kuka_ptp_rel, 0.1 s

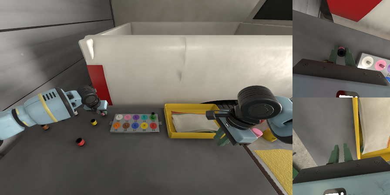R joints 96 66 -64 129 87 -100 -30, 393 -296 128, -1 0 -100, 100 0 -1, 15. L joints 103 45 -85 88 66 -72 49, 622 279 34, 31 1 -95, 4 -100 0, 22. Torso joints 400. Base. Head 0 40. Camera 201 0 514, 77 0 -64, 0 -100 0

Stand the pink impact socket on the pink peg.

R: PTP_REL {A1 -0.01, A2 -0.01, A3 -0.01, A4 -0.05, A5 -0.01, A6 0.01, A7 -0.03}
L: PTP_REL {A1 0.94, A2 -0.27, A3 0.54, A4 0.68, A5 0.56, A6 -1.39, A7 -0.03}
L: GRIP(14.8)
